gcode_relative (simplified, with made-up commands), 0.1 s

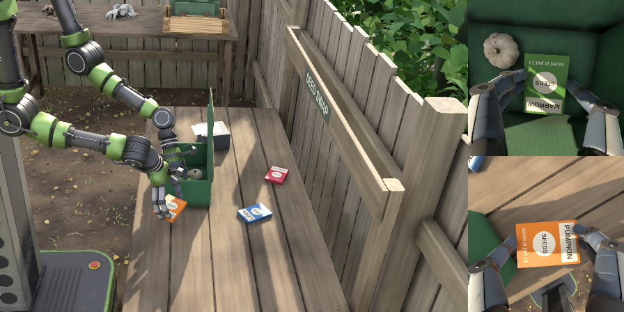R 496 -243 91, 32 -19 -93, -43 -90 4, 90, tips 0 -54 146, 12 50 147, -12 57 147. L 530 -36 38, 30 5 -95, -1 -100 -6, 62, tips 0 40 145, 12 -37 145, -12 -41 147. Base. Camera 516 -1494 1048, 11 85 -52, 99 -9 6

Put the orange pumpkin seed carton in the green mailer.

T1 G91 G1 X0.0 Y0.0 Z0.0 A0.0 B0.0 C0.0 S75.9
T2 G91 G1 X0.0 Y0.0 Z0.0 A0.0 B0.0 C0.0 S46.8
